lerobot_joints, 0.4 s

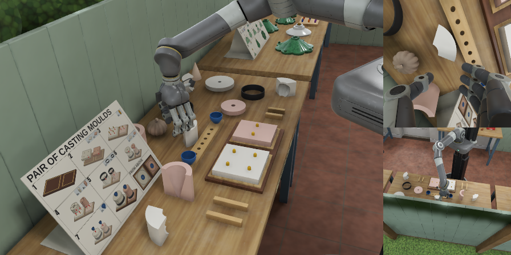R joints 2 85 58 66 -93 73 -144, 681 303 937, 4 1 -100, -100 -5 -4, 62, tips 0 -44 176, 30 42 178, 0 41 178, -30 42 178. Torso joints 977. Base. Camera -278 832 1619, 71 -45 -54, -57 -82 -7
{"j1.pos": 2.4, "j2.pos": 84.8, "j3.pos": 58.1, "j4.pos": 66.3, "j5.pos": -92.9, "j6.pos": 73.0, "j7.pos": -144.4, "grip.pos": 41, "thumb_x.pos": 0.0, "thumb_y.pos": -43.8, "thumb_z.pos": 175.8, "index_x.pos": 30.3, "index_y.pos": 41.6, "index_z.pos": 177.9, "middle_x.pos": 0.0, "middle_y.pos": 41.4, "middle_z.pos": 177.8, "ring_x.pos": -30.3, "ring_y.pos": 41.6, "ring_z.pos": 178.1, "t1.pos": 977.0, "forward.pos": 0.0, "left.pos": 0.0, "turn_left.pos": 0.0}

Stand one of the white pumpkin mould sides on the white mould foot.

{"j1.pos": 1.9, "j2.pos": 84.8, "j3.pos": 57.8, "j4.pos": 65.1, "j5.pos": -93.7, "j6.pos": 75.5, "j7.pos": -102.9, "grip.pos": 41, "thumb_x.pos": 0.0, "thumb_y.pos": -43.3, "thumb_z.pos": 176.2, "index_x.pos": 30.3, "index_y.pos": 42.0, "index_z.pos": 178.0, "middle_x.pos": 0.0, "middle_y.pos": 41.9, "middle_z.pos": 177.9, "ring_x.pos": -30.3, "ring_y.pos": 42.0, "ring_z.pos": 178.2, "t1.pos": 979.9, "forward.pos": -0.1, "left.pos": 0.0, "turn_left.pos": 0.0}
